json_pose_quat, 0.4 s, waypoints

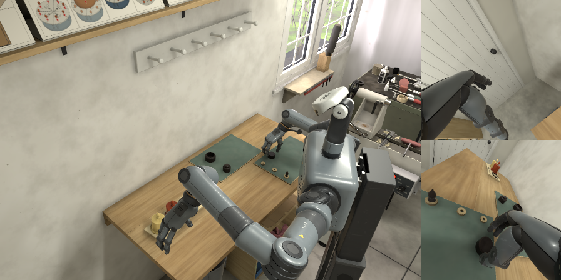R 253 -561 927, 0 0 -100, 79 62 0, 52, tips 17 13 124, 27 81 125, 6 81 124, -13 40 66. L 507 339 1230, 0 -1 -100, -56 -83 1, 96, tips 17 13 122, 29 -106 123, 6 -107 125, -18 -107 121. Camera 237 1042 2169, 18 -78 -60, -97 -24 2
{"right": {"position": [0.253, -0.561, 0.927], "rotation": [0.001, 0.437, 0.900, 0.001], "gripper": 0.052, "thumb": [0.017, 0.013, 0.124], "index": [0.027, 0.081, 0.125], "middle": [0.006, 0.081, 0.124], "ring": [-0.013, 0.040, 0.066]}, "left": {"position": [0.507, 0.339, 1.230], "rotation": [0.003, 0.956, -0.293, 0.003], "gripper": 0.096, "thumb": [0.017, 0.013, 0.122], "index": [0.029, -0.106, 0.123], "middle": [0.006, -0.107, 0.125], "ring": [-0.018, -0.107, 0.121]}}

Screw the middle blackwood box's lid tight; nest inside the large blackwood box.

{"right": {"position": [0.253, -0.561, 0.909], "rotation": [0.002, 0.437, 0.899, 0.000]}}
